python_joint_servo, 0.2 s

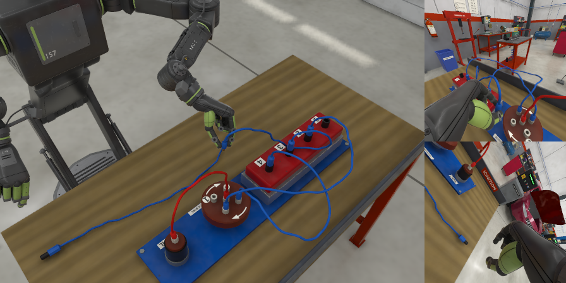R joints 91 73 -88 130 52 -86 50, 433 -333 223, -1 -34 -94, 100 2 -1, 19, tips 15 23 124, 15 71 125, 7 44 74, -10 40 66, -21 40 59. L joints 89 32 -93 93 36 -82 135, 649 153 238, 52 -27 -81, -55 -83 -8, 3, tips 16 -34 124, 16 -59 125, 6 -45 63, -10 -43 55, -22 -42 50. Torso joints 442. Base. Camera 1120 -314 1004, -49 44 -76, 67 75 0
right.servo_j([1.581, 1.274, -1.532, 2.270, 0.901, -1.495, 0.872])
right.gripper.move(0.019)
right.move_thumb(0.015, 0.023, 0.124)
right.move_index(0.015, 0.071, 0.125)
right.move_middle(0.007, 0.044, 0.074)
right.move_ring(-0.010, 0.040, 0.066)
right.move_little(-0.021, 0.040, 0.059)
left.servo_j([1.559, 0.563, -1.622, 1.629, 0.624, -1.427, 2.350])
left.gripper.move(0.003)
left.move_thumb(0.016, -0.034, 0.124)
left.move_index(0.016, -0.059, 0.125)
left.move_middle(0.006, -0.045, 0.063)
left.move_ring(-0.010, -0.043, 0.055)
left.move_little(-0.022, -0.042, 0.050)
torso.move(0.442)
base.move(0.000, 0.000, 0.000)

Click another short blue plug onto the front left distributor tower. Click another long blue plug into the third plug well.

right.servo_j([1.581, 1.273, -1.532, 2.269, 0.901, -1.495, 0.872])
right.move_index(0.015, 0.070, 0.125)
right.move_middle(0.006, 0.044, 0.074)
right.move_little(-0.022, 0.040, 0.058)
left.servo_j([1.506, 0.468, -1.621, 1.500, 0.562, -1.420, 2.428])
left.gripper.move(0.000)
left.move_thumb(0.017, -0.047, 0.120)
left.move_index(0.018, -0.047, 0.120)
left.move_ring(-0.011, -0.044, 0.055)
